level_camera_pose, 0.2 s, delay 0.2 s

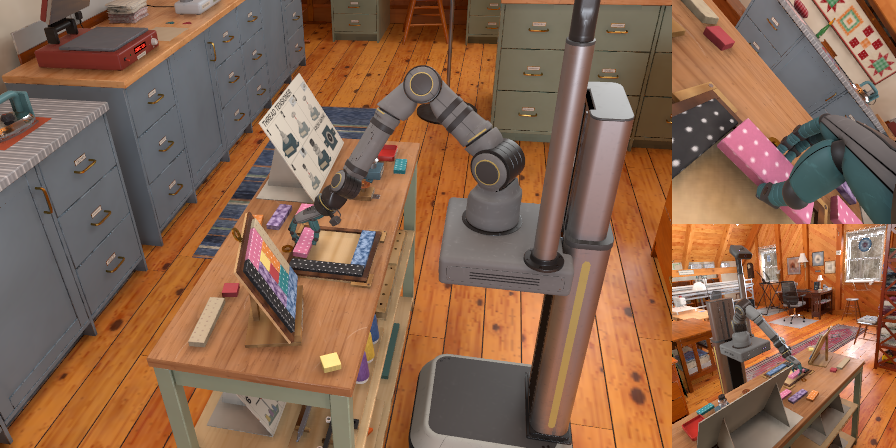R -133 977 1403, -8 100 3, -97 -8 21, 34, tips 13 14 105, 18 61 105, 4 61 105. Base. Camera 1796, -3 55 83, 100 5 0
R467744601492600503403492521034t500500500i500500500m500500500 B500500500

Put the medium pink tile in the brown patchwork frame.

R466748601492600503403491521020t501515497i500491498m500493498
